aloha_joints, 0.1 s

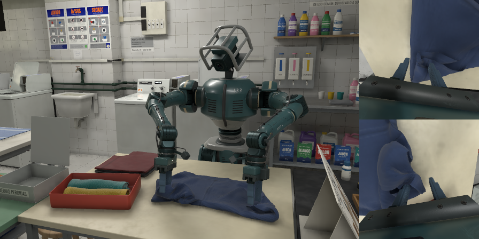R joints 94 13 -114 50 101 -65 -53, 651 -133 884, 20 1 -98, 98 -1 20, 50. L joints 95 22 -115 56 100 -64 -76, 646 199 879, 20 1 -98, -92 33 -19, 50. Torso joints 371. Base. Camera 1692 272 1397, -93 -31 -22, -31 95 -2
[1.654, 0.383, -2.008, 0.977, 1.749, -1.112, -1.331, 0.45, 1.639, 0.228, -1.988, 0.878, 1.766, -1.137, -0.926, 0.45, 0.371, 0.000, 0.000, 0.000]

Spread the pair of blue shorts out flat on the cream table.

[1.654, 0.383, -2.008, 0.978, 1.749, -1.112, -1.331, 0.47, 1.640, 0.229, -1.987, 0.879, 1.766, -1.138, -0.926, 0.47, 0.371, 0.000, 0.000, 0.000]
